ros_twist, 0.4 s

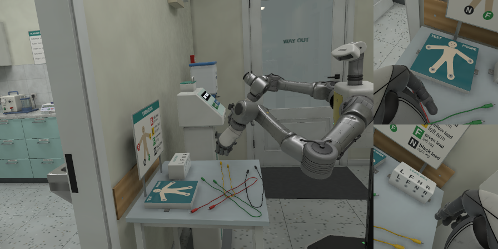R 601 -35 257, 0 0 -100, 100 0 0, 104, tips 9 -10 133, 25 112 135, 7 113 135, -11 113 131. L 629 309 221, 9 -63 -77, -66 -62 43, 17, tips 16 -26 122, 18 -70 124, 7 -47 80, -11 -43 72. Base. Camera 392 1563 652, 31 -92 -23, -95 -30 -8

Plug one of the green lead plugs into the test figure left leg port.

right_twist: {linear: {x: 0.000, y: 0.000, z: 0.000}, angular: {x: 0.00, y: 0.00, z: 0.00}}
right_gripper: {position: 0.104}
right_thumb: {thumb_x: 0.000, thumb_y: 0.000, thumb_z: 0.000}
right_index: {index_x: 0.000, index_y: 0.000, index_z: 0.000}
right_middle: {middle_x: 0.000, middle_y: 0.000, middle_z: 0.000}
right_ring: {ring_x: 0.000, ring_y: 0.000, ring_z: 0.000}
left_twist: {linear: {x: 0.120, y: -0.097, z: -0.180}, angular: {x: 0.29, y: -0.72, z: 0.28}}
left_gripper: {position: 0.011}
left_thumb: {thumb_x: 0.002, thumb_y: -0.005, thumb_z: 0.000}
left_index: {index_x: 0.000, index_y: 0.006, index_z: -0.002}
left_middle: {middle_x: 0.000, middle_y: -0.001, middle_z: -0.003}
left_ring: {ring_x: 0.000, ring_y: 0.000, ring_z: 0.000}
cmd_vel: {linear: {x: 0.000, y: 0.000}, angular: {z: 0.000}}
